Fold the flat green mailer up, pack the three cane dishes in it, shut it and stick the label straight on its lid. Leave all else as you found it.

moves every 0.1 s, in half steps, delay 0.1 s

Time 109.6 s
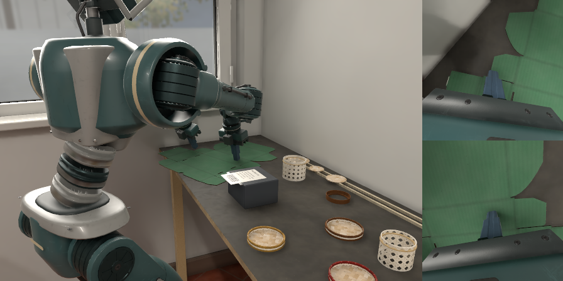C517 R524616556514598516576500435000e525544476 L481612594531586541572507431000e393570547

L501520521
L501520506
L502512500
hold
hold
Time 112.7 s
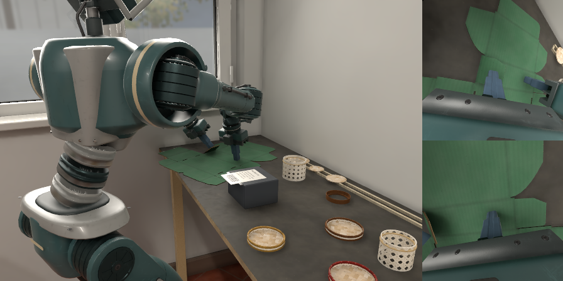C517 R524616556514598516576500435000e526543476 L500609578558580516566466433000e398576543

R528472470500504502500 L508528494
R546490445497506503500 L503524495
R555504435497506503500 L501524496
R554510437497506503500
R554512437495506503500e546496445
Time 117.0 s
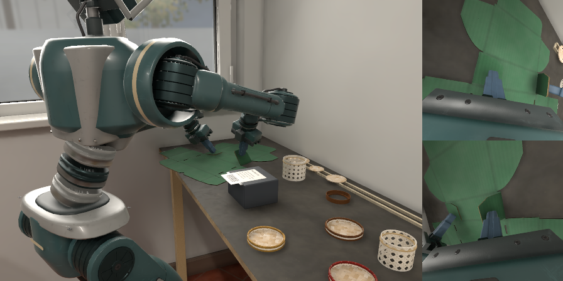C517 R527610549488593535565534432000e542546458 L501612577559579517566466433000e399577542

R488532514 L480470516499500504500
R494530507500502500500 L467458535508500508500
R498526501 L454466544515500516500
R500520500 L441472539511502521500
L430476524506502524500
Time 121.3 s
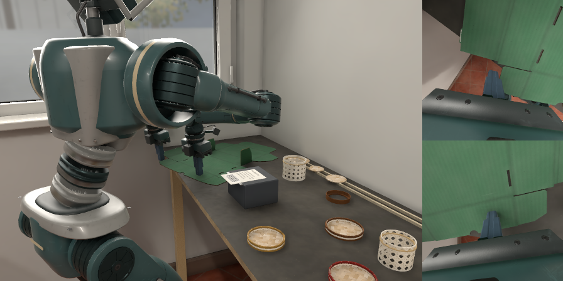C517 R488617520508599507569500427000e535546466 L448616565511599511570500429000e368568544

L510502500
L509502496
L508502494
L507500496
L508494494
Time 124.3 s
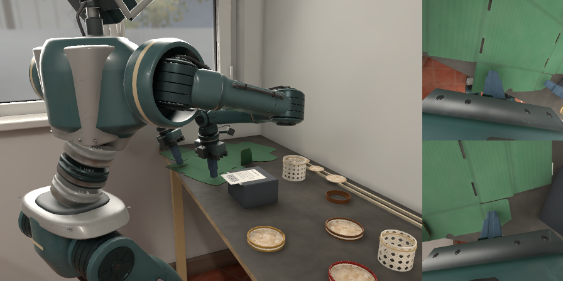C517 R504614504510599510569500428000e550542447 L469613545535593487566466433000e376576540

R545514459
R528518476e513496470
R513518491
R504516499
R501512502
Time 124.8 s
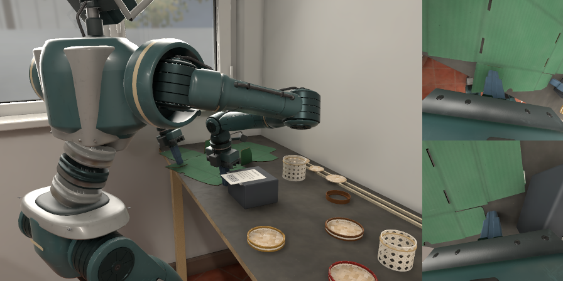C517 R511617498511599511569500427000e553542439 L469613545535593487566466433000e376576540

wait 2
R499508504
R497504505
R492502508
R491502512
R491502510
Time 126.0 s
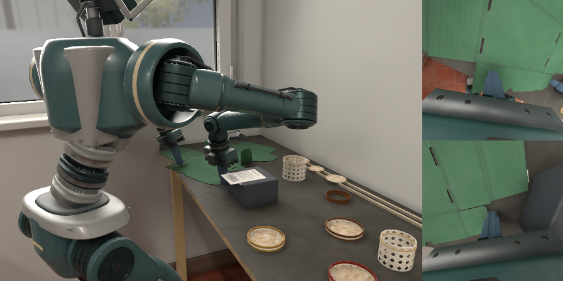C517 R509616499512599509568498427000e552542442 L469613545535593487566466433000e376576540

R489482512
R488480514503498503500
R486476517505498505500
R483474520508498508500
R475474525515498514500
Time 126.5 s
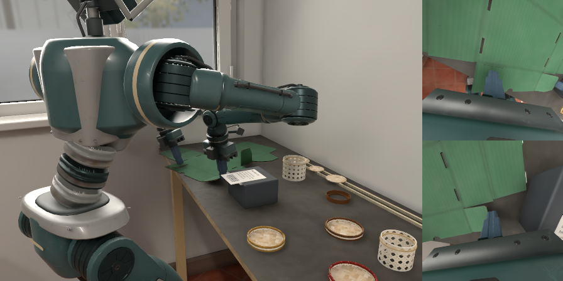C517 R508610501511599510569500427000e553539442 L469613545535593487566466433000e376576540

R470474532520498519500
R466484537520500521500e502502492
R466494537520500519500
R470504532520500519500
R472514530520500519500
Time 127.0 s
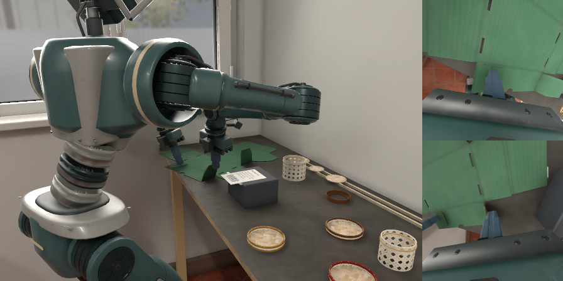C517 R500605509495596527567523430000e553541440 L469613545535593487566466433000e376576540

R474514533513500513500
R474510531507500506500
R483506520
hold
hold
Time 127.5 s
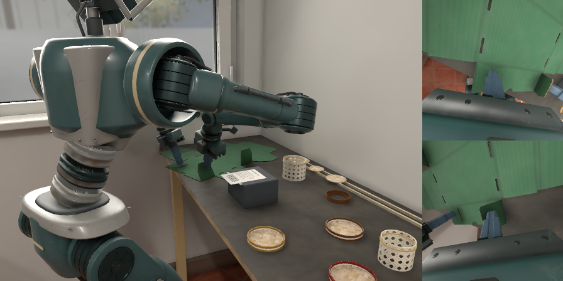C517 R494608515488593535565534432000e551545442 L469613545535593487566466433000e376576540

hold
R500502502
R499504504
R491514512
R483526520 L500516498
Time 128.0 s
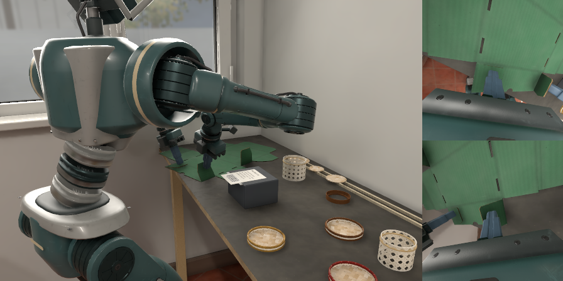C517 R494608515488593535565534432000e550546443 L469613545535593487566466433000e376576540

R483532520 L493492504
R488534514 L484466515
R494530507e491508510 L469454534
R497526503e494506507 L457462543502502500500
R500520502 L457464543509508506500
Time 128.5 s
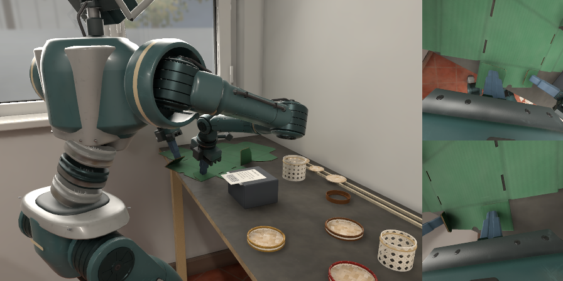C517 R491615519488593536565535432000e547549447 L464606550534593486566466433000e372571543

R500520500 L466458537514514512500
L483456520514522510500
L495462505511530505540
L502474499510534502540
L505484497508536502540
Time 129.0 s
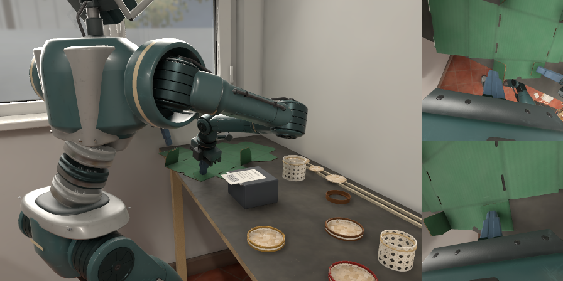C517 R490615519488593536565535432000e548549447 L457595556526596492553478418006e372565548

L505494495508536502540
L507500498508534502540
L507502498510534502540
R500516498 L505502497510534502540
R506492493 L505502497508534502540
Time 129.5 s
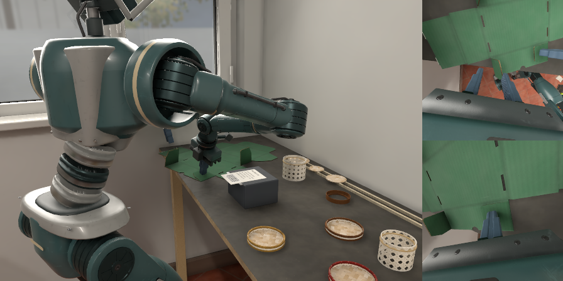C517 R490615519488593536565535432000e548549447 L459594554522597492522487403051e375563550

R514466483 L507502498508534502540
R530454470500500500500 L505502495508534502540
R543462459 L505500495510534502537
R550470456 L505502495510534502500
R556472466499500498500e525464446 L505502495508534502500
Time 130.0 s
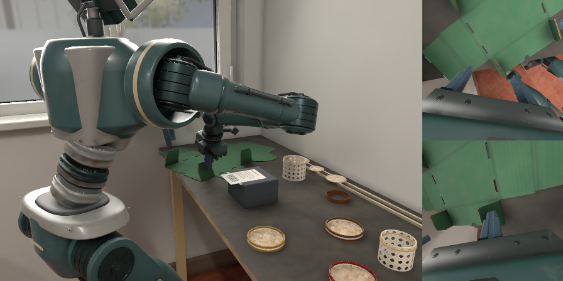C517 R498607512488593535565534432000e554543435 L460594553518598494489496401096e379562552

R564480501493500494500 L505502495508534502500
R562492540490500491540 L507502498510534500500
R547502563486500490540 L506502499510534500500
R524504570484500488540 L505502497508534502500
R493506570484500488540 L505504495508534502500
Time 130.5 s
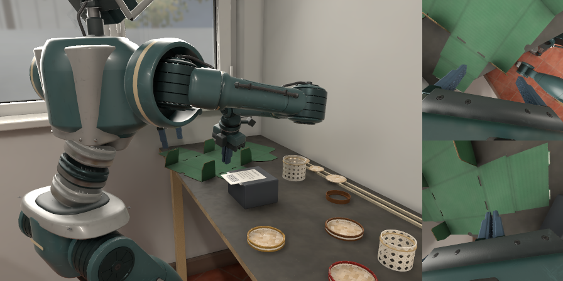C517 R513604519494596527567524430013e553538443 L462594552515599498457504410110e381560553

R470510571484500490540 L505508497508532502500
R463514569484500490540 L502528499508528502500
R464516565484500490540e433496591 L502548500508524502500
R467522552488500491540 L502558500506520501500
R470526538492500492540 L502556500504518501500
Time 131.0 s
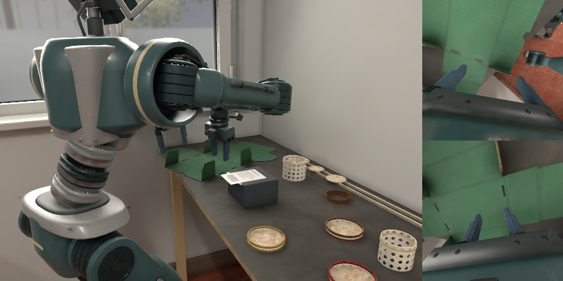C517 R505607538503599511569506427058e536538468 L463602552513599501434509425110e381562552

R474532529495500495538 L500538500
R478530523497500495500 L500512500
R487520513
R497510505
R502514500
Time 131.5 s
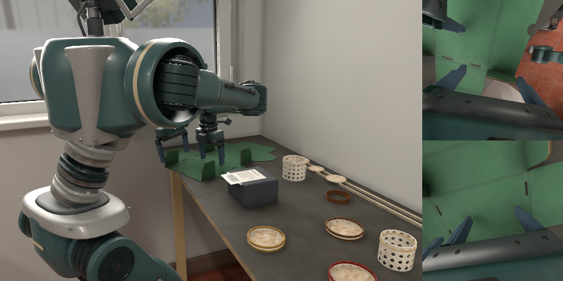C517 R500614544508599507569500427100e527541475 L463609552513599502430510430110e381563551

R500526500
R500532500
R500530500
R500532500
hold
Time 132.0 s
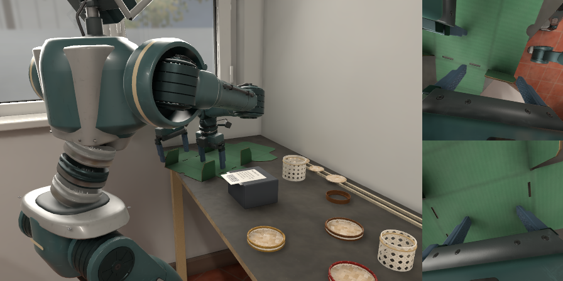C517 R500617544508599507569500427100e526543475 L463608551513599502430510430110e381563551

hold
hold
L507504506
L514504512
L515492514
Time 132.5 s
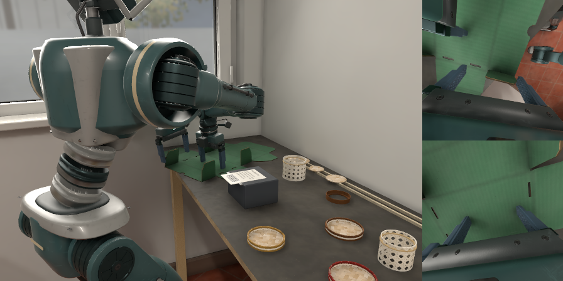C517 R500617544508599507569499427100e526543475 L464609552512599502430510429110e382564551

L517476516
L521470524
L522472526
L526474527
L530478530
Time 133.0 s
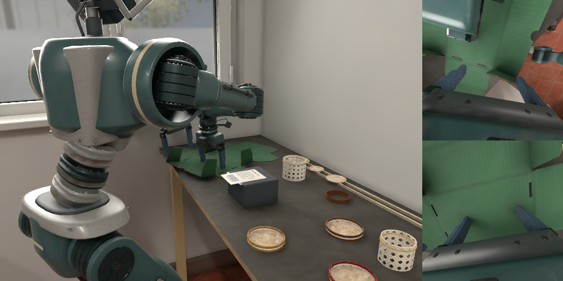C517 R500617544509599507568499427100e526543475 L468601556512599501430509430110e388561553

L531484532
L533490535
L533496535503500495500
L532502537506500493500
L532510537508498494500
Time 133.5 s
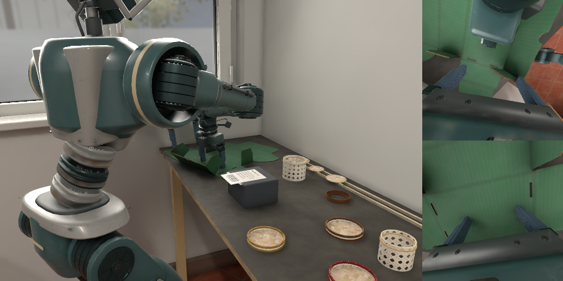C517 R500617544509599508568500427100e526543475 L475596563512599500429509430110e395558555

L531518534508498494500
L519522523
hold
hold
hold
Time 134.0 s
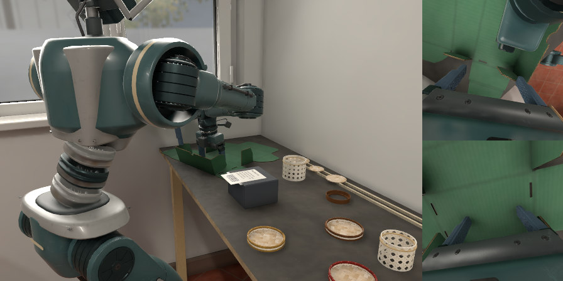C517 R500617544509599508568500427100e526543475 L479596567514599502430511429110e399558555

L511524515
L519524523
L521524526505502497500
R499526494 L519522525
R496494491 L512518519
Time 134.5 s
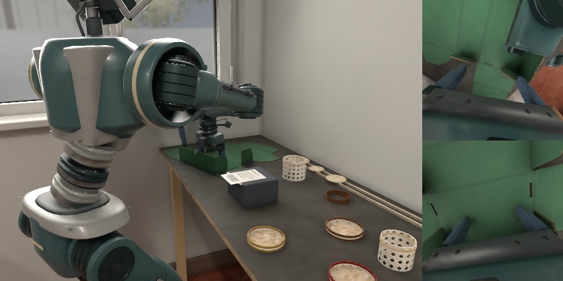C517 R500617544509599508568500427100e526543475 L484597571514599502430511429110e403557555

R493456488499496504500e519472496 L502514509505500497500
R493418494501496502500e524454495 L501514504
R492412492e519452498
R479430478495498503500
R463452464492498506500
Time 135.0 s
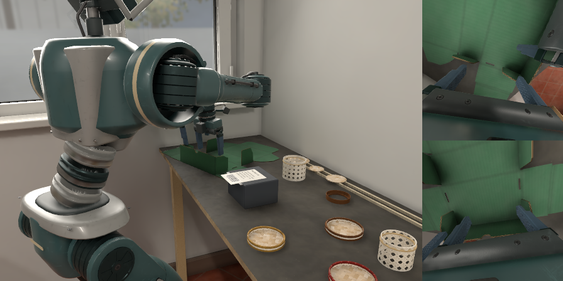C517 R496599540506600506570500429100e531533474 L484597571514599502430511429110e404557555

R457482459491500510500
R457506457489500510500
R472522473
R489528493497500503500
R498532500
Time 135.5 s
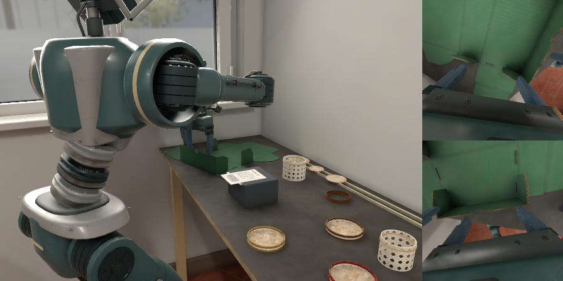C517 R487599532500600500570500429100e532536473 L484597571514599502430511429110e404557555

R501530502
R501532502 L501516504
hold
hold
hold
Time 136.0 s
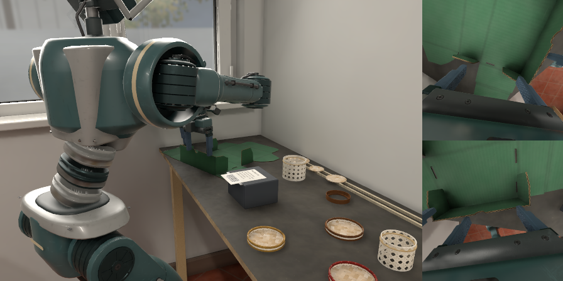C517 R487600532503600498570497429100e530536474 L484597571514599503430512429110e404557555

L511498513502502500500
L523484522500502502500
L542490537495504505500
L554506548492506508500
L549526543492506508500
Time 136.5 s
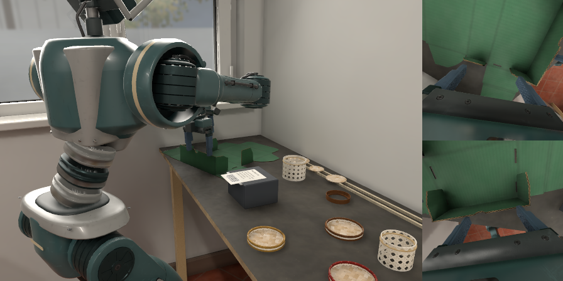C517 R487600532503600498570496429100e530536474 L492595578509600498428506431110e417551554

L534546529492506508500
L519558517494504507500
L508564508496504507500
L498552501497502505500
L490526491495502505500
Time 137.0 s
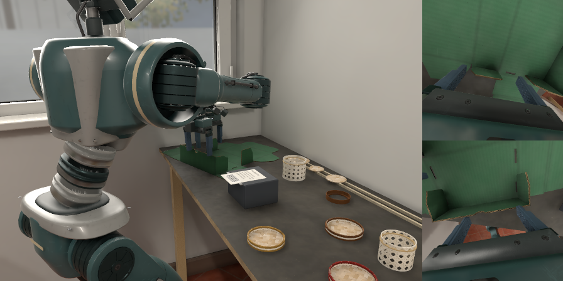C517 R487600532503600498570496429100e530536474 L497609582503600492425496434110e431550548

L484498488492502508500
L486476488489500512500
L486468488486500517500
L484466488483502520500
L481470483486502515500
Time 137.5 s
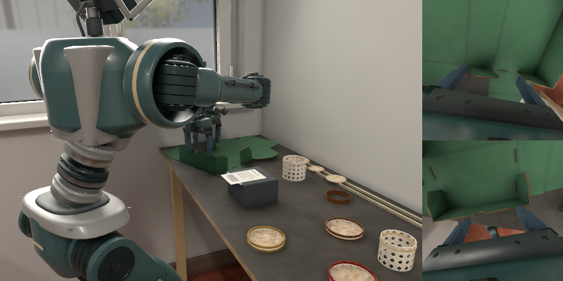C517 R487600532503600497571496430100e530536474 L493602579491598482425482436110e436544547

L475476475
L467488474500498502500
L464498471503498497497
L462506468506498493500e418536523
L461514466506498493485
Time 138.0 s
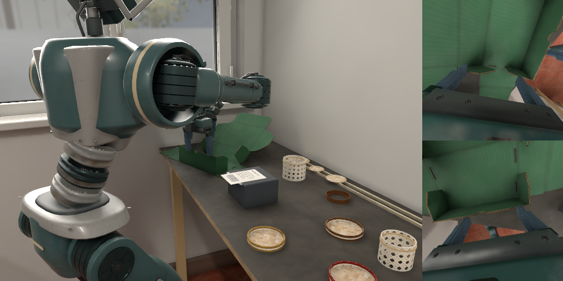C517 R487600532503600498572496430100e530536474 L487596573496599486425488435108e419551553

L464522471505498495500
L471530476503500497500
L481532485498500500500
hold
L493526496
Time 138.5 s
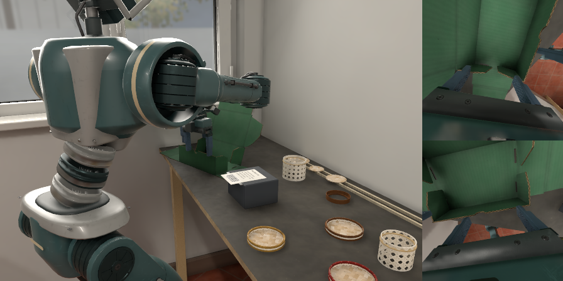C517 R487600532503600498572496430100e530536474 L482597569505600494424500435093e407556555

L493526496
L493526496494500509487
hold
L491528496494500507478
L490526498
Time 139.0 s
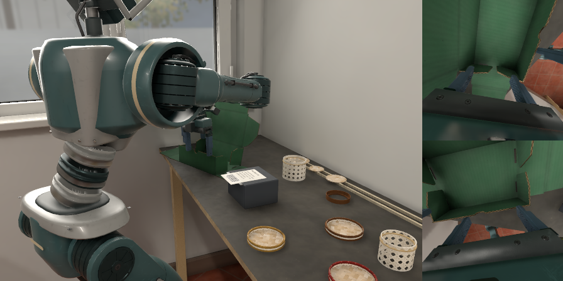C517 R487600532503600498572496430100e530536474 L481597568505600493424499435071e406556555

L490524498497498505482
L492522500
L492520500497498503492
L494522501498498501500
L494528501500498500500
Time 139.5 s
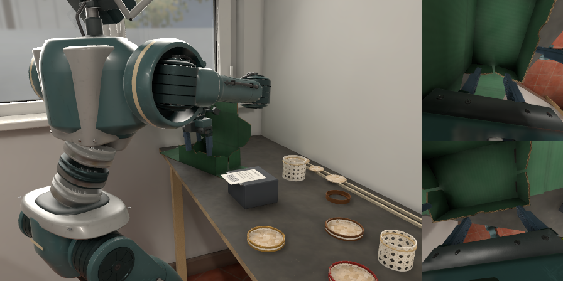C517 R487600532503600498571496430100e530536474 L480599568506600494424500434050e405557555

L494530501
hold
hold
R513500499504504507460
R525476492504504507460e535482474
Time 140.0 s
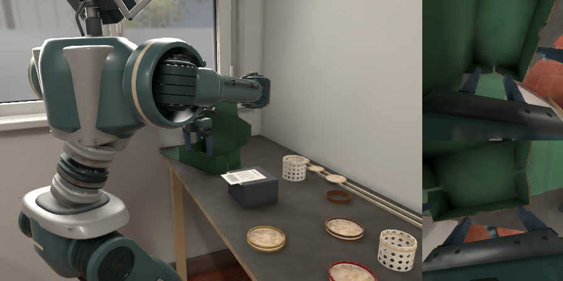C517 R488600531503600497572496430096e531536474 L480599568507600495425502434050e404558555

R557470477507504506460
R582480460503504503460 L492528498499500504500
R594492453501504502460
R592498452500504502460
R589508454500502500460e549494425
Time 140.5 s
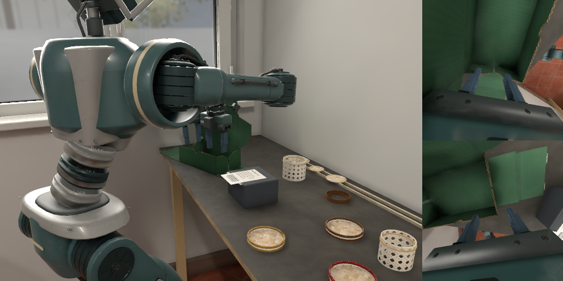C517 R509594520500600500569500428051e547532456 L480599568507600495425502434050e404558555

R583520456500500500460e539496431
R576534459500500500460
R567544461498500500467 L492528500497500505507
R563548462
R563552462 L492528500
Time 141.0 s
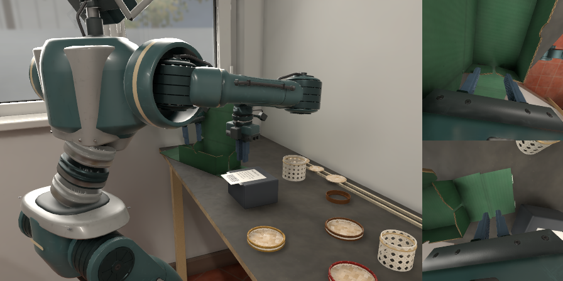C517 R528603508500600500569500428006e555535439 L480599568507600495425502434056e404557555

R564552464
R562550466
R548544472
R531536483500502500500e502506482
R514528493e500502498
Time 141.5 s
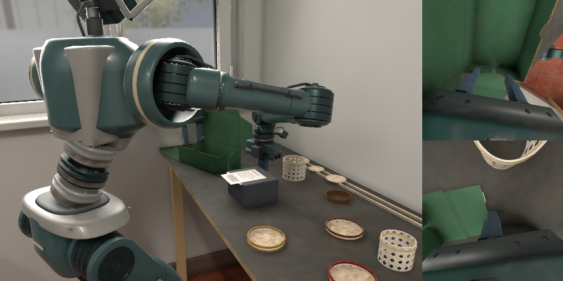C517 R542616499500600500569500427000e557538429 L480599568507600495425502434056e404557555

R504520501e499502504
R499512504e498508500
Re498508500
hold
hold
